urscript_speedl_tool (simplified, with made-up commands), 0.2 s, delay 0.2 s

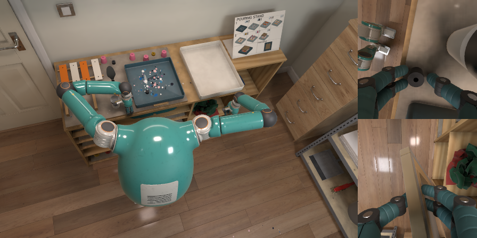R 527 1490 817, 0 100 1, -39 -1 92, 9, tips 0 -13 144, 12 13 146, -12 12 146. L -142 1441 793, 0 100 -1, -47 1 88, 27, tips 0 23 145, 12 -22 147, -12 -21 146. Base. Camera 1476, 11 88 46, 99 -13 0

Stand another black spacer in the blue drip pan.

right: speedl(in_tool([0.000, 0.000, 0.000, 0.00, 0.00, 0.00]), a=5)
right: rq_move(254)
right: set_thumb([0.000, 0.000, 0.000])
right: set_index([0.000, 0.000, 0.000])
right: set_middle([0.000, 0.000, 0.000])
left: speedl(in_tool([0.000, 0.000, 0.000, 0.00, 0.00, 0.00]), a=5)
left: rq_move(218)
left: set_thumb([0.000, -0.023, 0.000])
left: set_index([0.000, 0.024, 0.000])
left: set_middle([0.000, 0.024, 0.001])
set_base([0.000, 0.000, 0.00])
